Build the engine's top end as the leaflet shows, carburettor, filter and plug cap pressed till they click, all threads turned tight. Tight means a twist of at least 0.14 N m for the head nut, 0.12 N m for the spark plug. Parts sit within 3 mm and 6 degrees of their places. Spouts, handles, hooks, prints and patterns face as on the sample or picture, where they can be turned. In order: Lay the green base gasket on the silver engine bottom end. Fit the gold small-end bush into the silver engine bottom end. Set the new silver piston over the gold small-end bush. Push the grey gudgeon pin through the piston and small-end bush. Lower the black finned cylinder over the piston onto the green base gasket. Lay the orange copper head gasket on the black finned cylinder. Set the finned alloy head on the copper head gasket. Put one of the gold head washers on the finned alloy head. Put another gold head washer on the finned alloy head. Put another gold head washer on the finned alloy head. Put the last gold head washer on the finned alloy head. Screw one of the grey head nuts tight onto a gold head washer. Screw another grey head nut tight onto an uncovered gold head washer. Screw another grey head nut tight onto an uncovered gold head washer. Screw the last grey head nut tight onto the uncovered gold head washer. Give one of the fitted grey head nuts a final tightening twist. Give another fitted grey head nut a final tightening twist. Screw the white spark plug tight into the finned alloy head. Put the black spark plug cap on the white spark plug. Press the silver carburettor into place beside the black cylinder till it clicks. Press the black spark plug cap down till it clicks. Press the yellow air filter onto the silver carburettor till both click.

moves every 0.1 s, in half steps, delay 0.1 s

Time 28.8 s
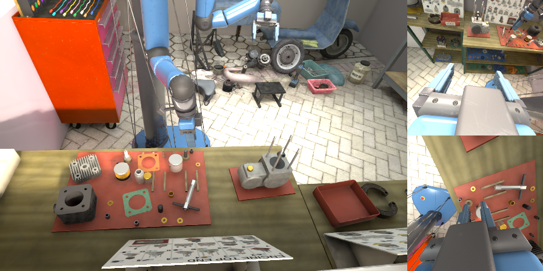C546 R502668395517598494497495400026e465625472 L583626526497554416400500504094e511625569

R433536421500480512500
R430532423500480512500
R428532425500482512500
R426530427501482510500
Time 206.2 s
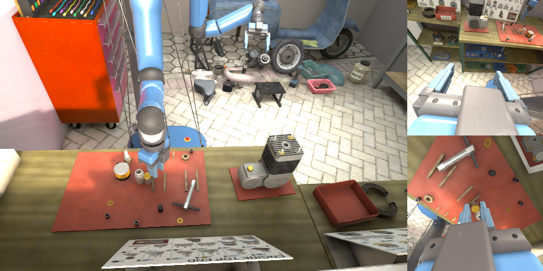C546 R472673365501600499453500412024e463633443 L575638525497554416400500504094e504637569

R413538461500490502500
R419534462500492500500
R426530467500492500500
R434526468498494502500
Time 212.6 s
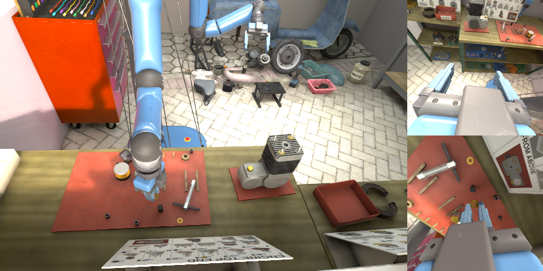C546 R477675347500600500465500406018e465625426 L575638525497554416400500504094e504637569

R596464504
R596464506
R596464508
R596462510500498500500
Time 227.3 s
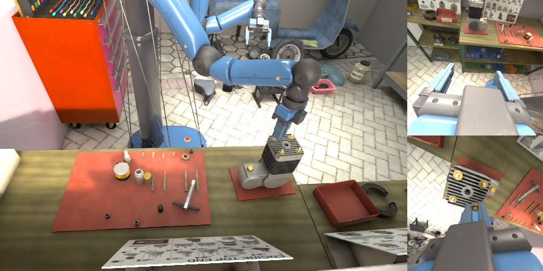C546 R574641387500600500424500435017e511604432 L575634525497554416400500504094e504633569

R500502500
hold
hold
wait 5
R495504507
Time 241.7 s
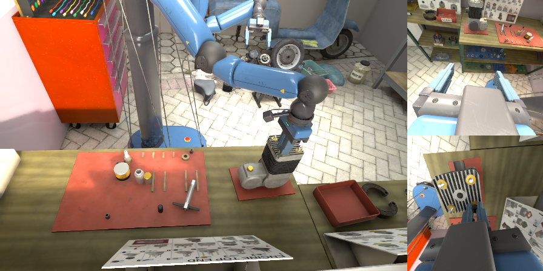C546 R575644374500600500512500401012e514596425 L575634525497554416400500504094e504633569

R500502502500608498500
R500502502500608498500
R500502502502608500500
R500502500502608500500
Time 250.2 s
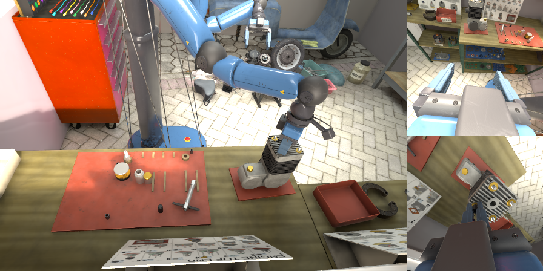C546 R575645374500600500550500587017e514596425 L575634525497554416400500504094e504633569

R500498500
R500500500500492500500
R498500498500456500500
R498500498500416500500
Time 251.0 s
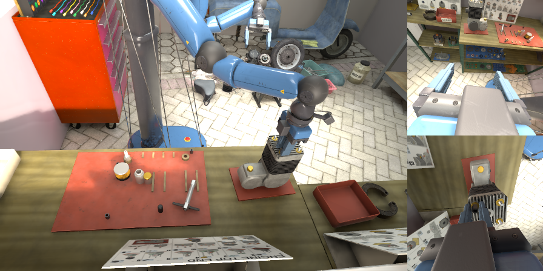C546 R575645374500600500469500595021e514596425 L575634525497554416400500504094e504633569

R500500500500394500500
R500500500500396500500
R500500500500396500500
R500500500500396500500
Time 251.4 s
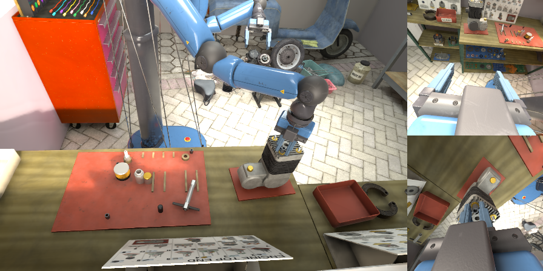C546 R575645374500600500410500543021e514596425 L575634525497554416400500504094e504633569

R498498500500396500500
R498498500500396500500
R500500500500396500500
R500500500500394500500
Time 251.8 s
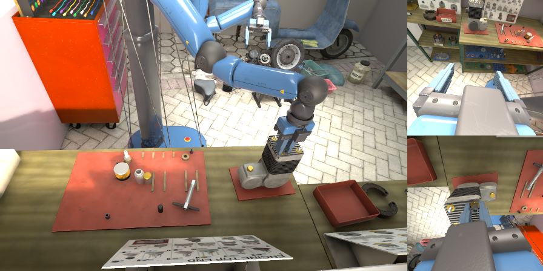C546 R575645374500600500406500465021e514596425 L575634525497554416400500504094e504633569

R500498500500394500500
R500498500500396500500
R500500502500396500500
R500500502500396500500
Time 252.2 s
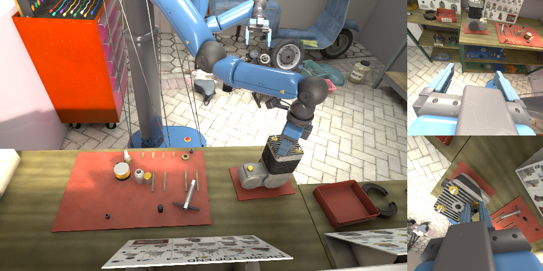C546 R575645374500600500461500408021e514596425 L575634525497554416400500504094e504633569

R500500500498396500500
R500498500498396500500
R498498500500396500500
R498500500500396500500
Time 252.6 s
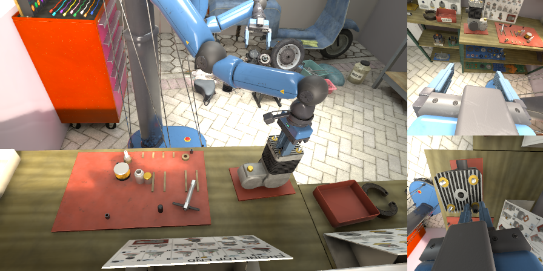C546 R575645374500600500539500408021e514596425 L575634525497554416400500504094e504633569

R500500500500396500500
R500500500500394500500
R500498500500394500500
R500498500498404500500
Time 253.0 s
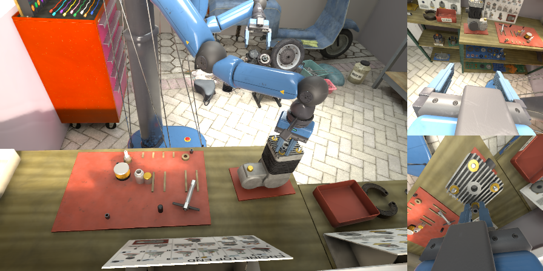C546 R575645374500600501594500465021e514596425 L575634525497554416400500504094e504633569

R500500500498442500500
R500500502500480500500
hold
R500500500500500500479
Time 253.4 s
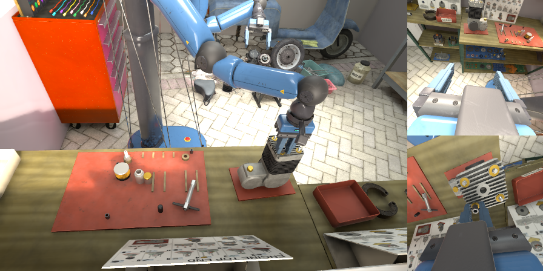C546 R575645374500600500600500501021e514596425 L575634525497554416400500504094e504633569

hold
hold
hold
R500498500
hold
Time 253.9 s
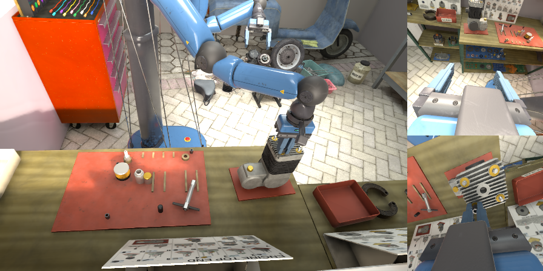C546 R575645374500600500600500500012e514596425 L575634525497554416400500504094e504633569

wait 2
R500498500500544500500
R500498500500590500500
R500498500500604500500
R500498500500604500500
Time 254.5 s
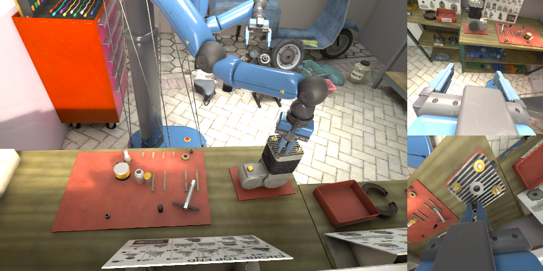C546 R575645374500600500591500458012e514596425 L575634525497554416400500504094e504633569

R500498500500604500500
R500498500500604500500
R500498500500604500500
R498498502500604500500
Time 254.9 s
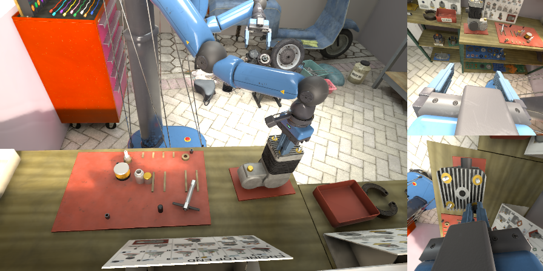C546 R575645374500600500533500406012e514596425 L575634525497554416400500504094e504633569

R498498502500606498500
R498498502500606500500
R500498502500604500500
R500498502500604498500
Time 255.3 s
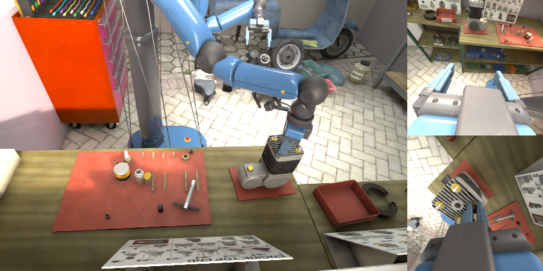C546 R575645374500600500454500411012e514596425 L575634525497554416400500504094e504633569

R500498502500604500500
R500498502500604500500
R500498502500604498500
R500498502500604498500
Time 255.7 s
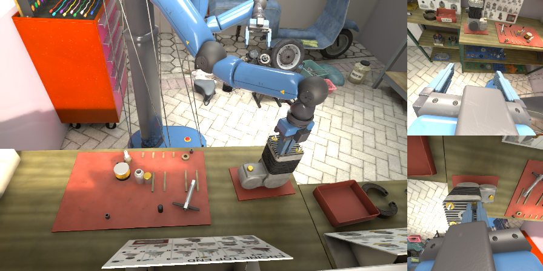C546 R575645374500600500404500471012e514596425 L575634525497554416400500504094e504633569

R500498502500604500500
R500498502500604500500
R500496502500606500500
R500496502500606500500
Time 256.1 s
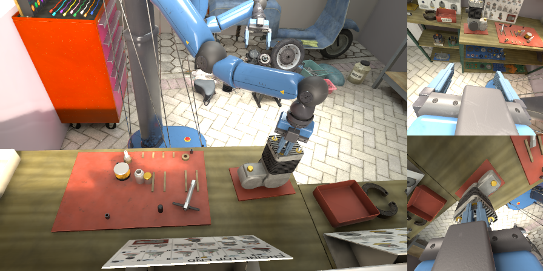C546 R575645374500600500413500549012e514596425 L575634525497554416400500504094e504633569

R500496502500604498500
R500496502500604498500
R500496502500604500500
R500496502500604500500
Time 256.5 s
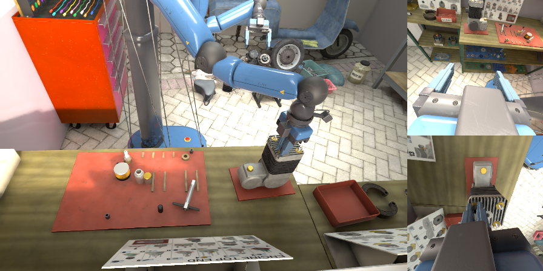C546 R575645374500600500475500597012e514596425 L575634525497554416400500504094e504633569

R500496502500604500500
R500496502500598500510
R500496500500560500509
R500496500500520500500
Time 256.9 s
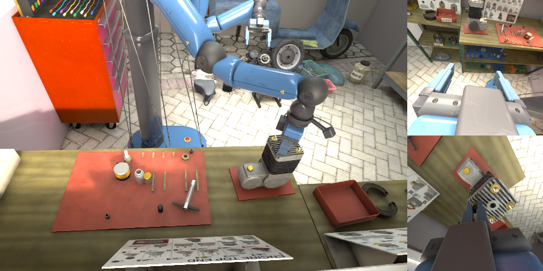C546 R575645374500600500547500588012e514596425 L575634525497554416400500504094e504633569

hold
hold
hold
R500500500500492500500
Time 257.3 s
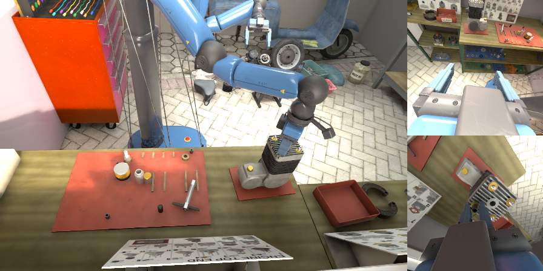C546 R575645374500600500550500587021e514596425 L575634525497554416400500504094e504633569

R500500500500456500500
R500500502500416500500
R500500502500398500500
R500500500500396500500
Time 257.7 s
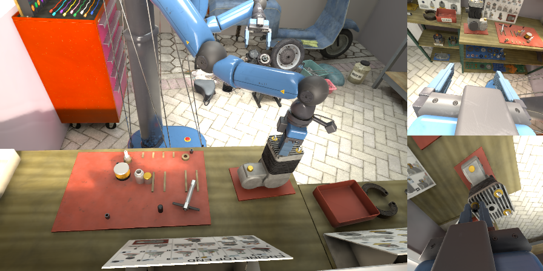C546 R575645374500600500508500600021e514596425 L575634525497554416400500504094e504633569

R500500500500396500500
R498498500500396500500
R498498500500396500500
R500500500500396500500
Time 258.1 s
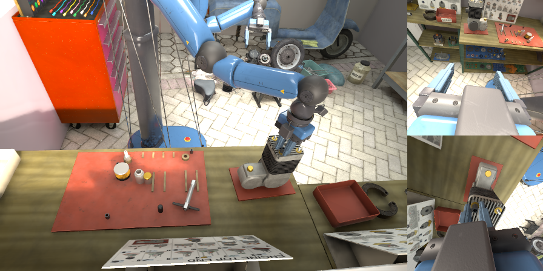C546 R575645374500600500434500575021e514596425 L575634525497554416400500504094e504633569

R500500500500394500500
R500500502500394500500
R500500500500396500500
R500500500500396500500
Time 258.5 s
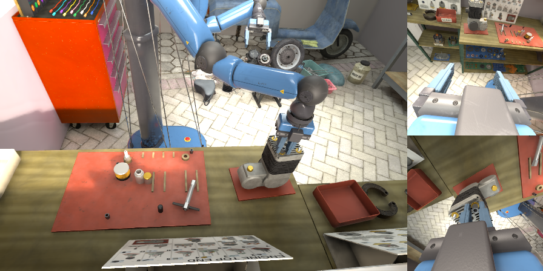C546 R575645374500600500400500504021e514596425 L575634525497554416400500504094e504633569

R500498500500396500500
R498498500500396500500
R498500500500396500500
R500500502500396500500
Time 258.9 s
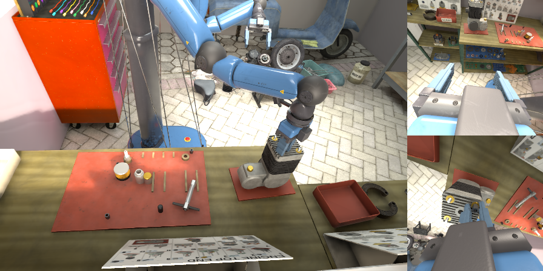C546 R575645374500600500428500431021e514596425 L575634525497554416400500504094e504633569

R500500502500396500500
R500498500498396500500
R500498500498396500500
R500500500500396502500
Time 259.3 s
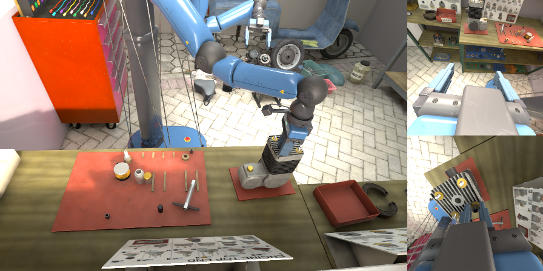C546 R575645374501600500500500400021e514596425 L575634525497554416400500504094e504633569

R500500500500396502500
R500498500500394500500
R500498500500394500500
R498500500500396500500
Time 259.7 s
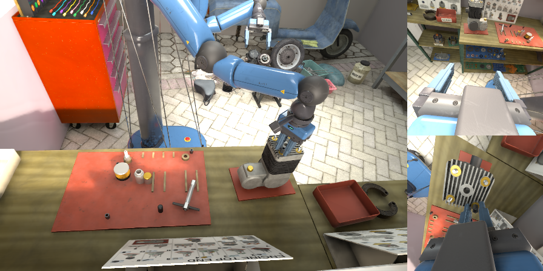C546 R575645374500600500572500431021e514596425 L575634525497554416400500504094e504633569

R500500500500396500500
R500500500500404500500
R500498500500440500500
hold
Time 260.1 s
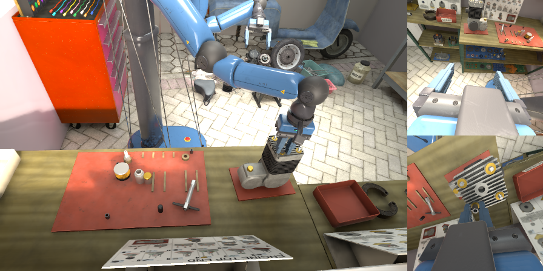C546 R575645374499600500600501497021e514596425 L575634525497554416400500504094e504633569

hold
R500500500500500498479
hold
hold
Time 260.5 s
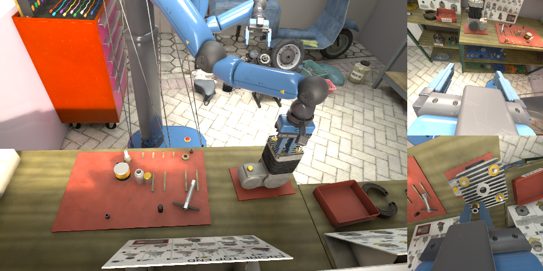C546 R575645374500600500600500501021e514596425 L575634525497554416400500504094e504633569

hold
hold
hold
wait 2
R500498502500546500500
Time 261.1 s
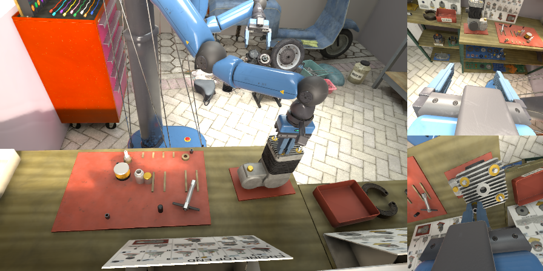C546 R575645374500600500600500501012e514596425 L575634525497554416400500504094e504633569

R500498502500590500500
R500498502500602500500
R500498502500604500500
R500498502500604500500
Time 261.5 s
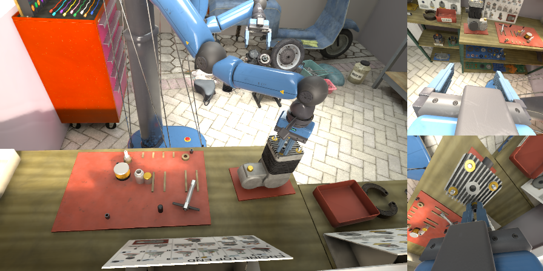C546 R575645374500600500580500441012e514596425 L575634525497554416400500504094e504633569

R500498502500604500500
R500498502500604500500
R500498502500604500500
R500498502500606500500
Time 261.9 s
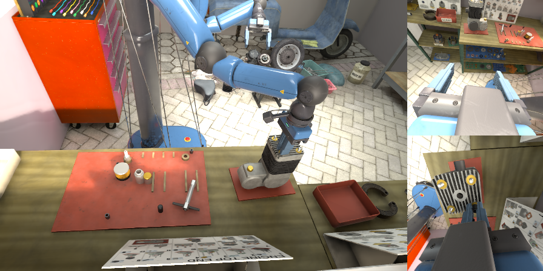C546 R575645374500600500513500401012e514596425 L575634525497554416400500504094e504633569

R500498502500606500500
R500498502500604498500
R500498502500604498500
R500498502500604500500
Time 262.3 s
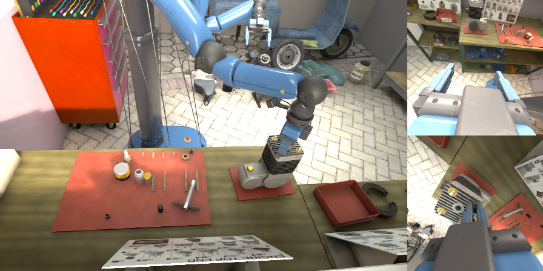C546 R575645374500600500437500422012e514597425 L575634525497554416400500504094e504633569

R500498502500604500500
R500498502500604498500
R500498502500604498500
R500498502500604500500
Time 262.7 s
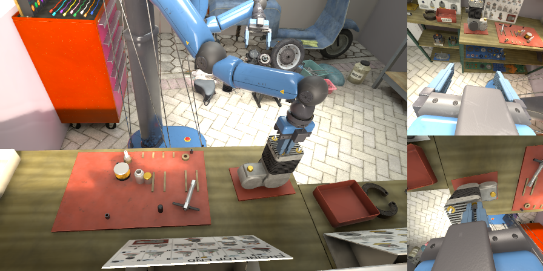C546 R575645374500600500400500491012e514597425 L575634525497554416400500504094e504633569

R500498502500606500500
R500498502500606498500
R500498502500604498500
R500498502500604498500
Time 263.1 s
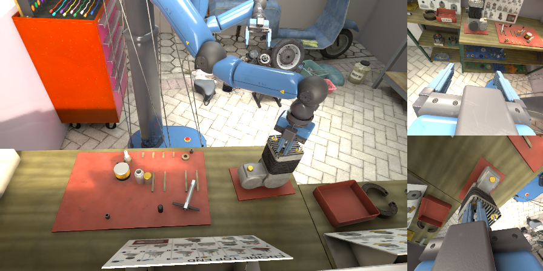C546 R575645374500600500425500566012e514596425 L575634525497554416400500504094e504633569

R500498502500604498500
R500498502500604498500
R500498502500604500500
R500498502500604500500
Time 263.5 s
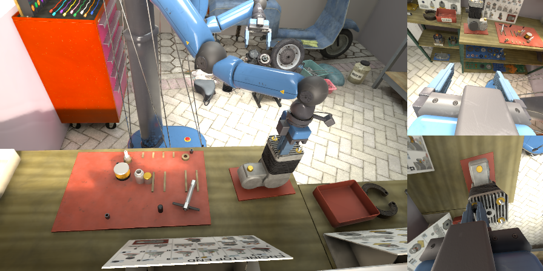C546 R575645374500600500495500600012e514596425 L575634525497554416400500504094e504633569

R500498502500598498510
R500496502500560498509
R500496502500520500500
hold
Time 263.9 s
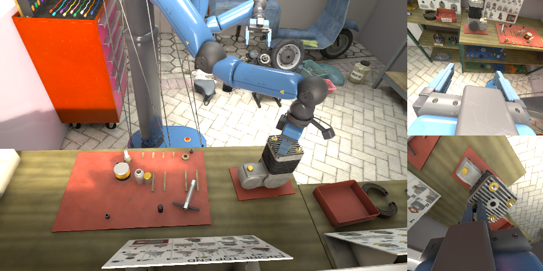C546 R575645374500600500550500587013e514597425 L575634525497554416400500504094e504633569

hold
hold
R498500498500492500500
R498502498500456500500
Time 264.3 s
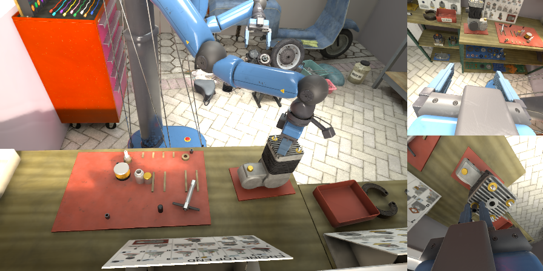C546 R575645374500600500549500587021e514596425 L575634525497554416400500504094e504633569

R500500500500416500500
R500500500500398500500
R500498500500396500500
R500498502500396500500
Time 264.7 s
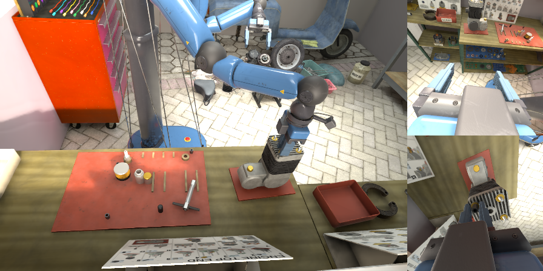C546 R575645374500600500488500599021e514596425 L575634525497554416400500504094e504633569

R500500502500396500500
R500500500500396500500
R500500500500396500500
R500500500500396500500
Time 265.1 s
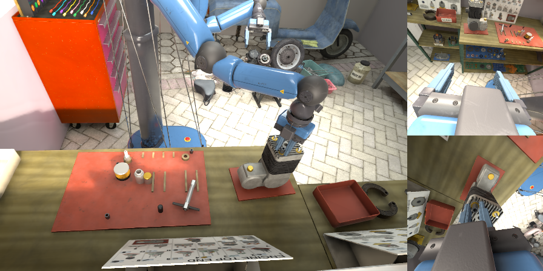C546 R575645374500600500420500561021e514596425 L575634525497554416400500504094e504633569

R498500500500396500500
R498498500500396500500
R500498500500394500500
R500498500500394500500
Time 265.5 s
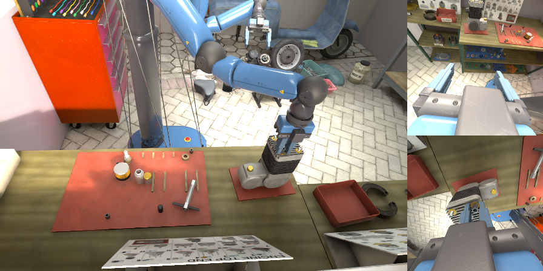C546 R575645374500600500401500485021e514596425 L575634525497554416400500504094e504633569

R500500500498396500500
R500500500498396500500
R500500502500396502500
R500498502500396502500
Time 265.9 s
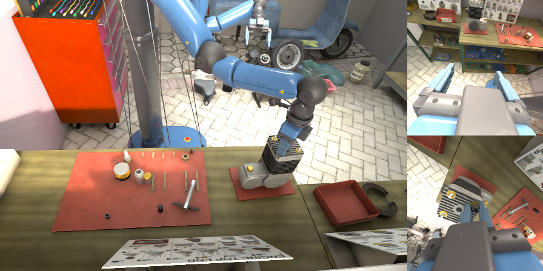C546 R575645374500600500443500418021e514597425 L575634525497554416400500504094e504633569

R500498500500396500500
R500500500500396500500
R500500500500396500500
R500500500500394500500
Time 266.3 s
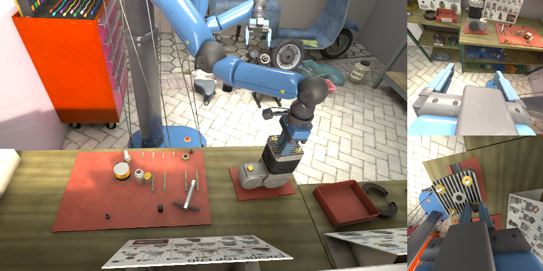C546 R575645374500600500519500402021e514596425 L575634525497554416400500504094e504633569

R498498500500396500500
R498498500500396500500
R500500500500396500500
R500500500500396500500
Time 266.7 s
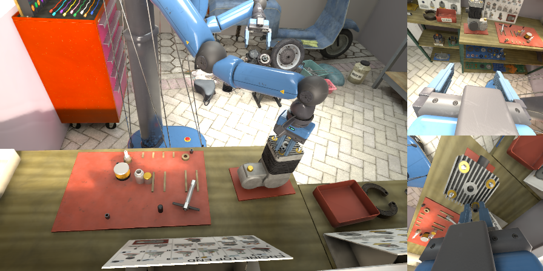C546 R575645374500600500584500446021e514596425 L575634525497554416400500504094e504633569

R500498500500402500500
R500498500500440500500
R500500500500480500500
hold
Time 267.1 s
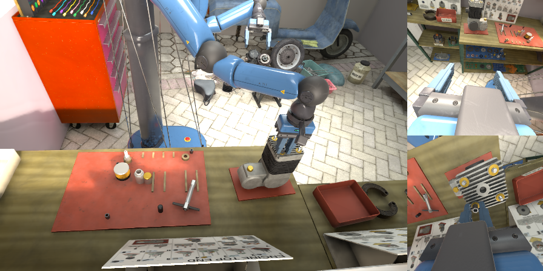C546 R575645374499600501600501500021e514596424 L575634525497554416400500504094e504633569

R500498500498500500479
hold
hold
hold
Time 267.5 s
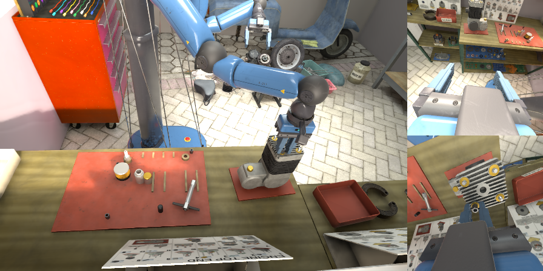C546 R575645374500600500600500500021e514596425 L575634525497554416400500504094e504633569

hold
hold
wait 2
R500500500500544498500
R500500500500590498500
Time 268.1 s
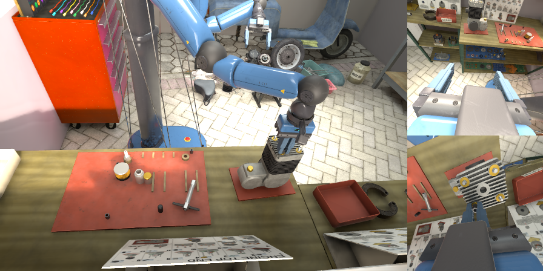C546 R575645374499600500600501500012e514596425 L575634525497554416400500504094e504633569

R500500500500604500500
R500500500502604500500
R500500502500604500500
R500500502500604500500
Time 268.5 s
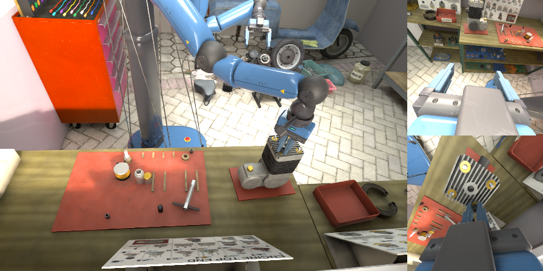C546 R575645374500600500574500433012e514596425 L575634525497554416400500504094e504633569

R500500502500604498500
R500500502500604498500
R500500502502604500500
R500500502502604500500
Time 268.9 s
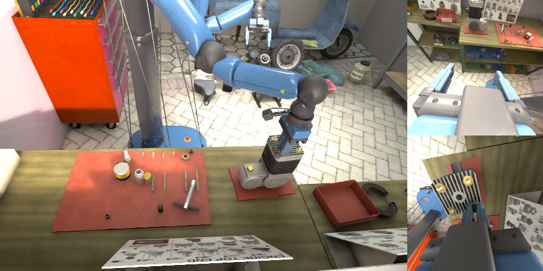C546 R575645374500600500503500400012e514596425 L575634525497554416400500504094e504633569

R500500502500604500500
R500500502500606500500
R500500502500606498500
R500500502500604498500
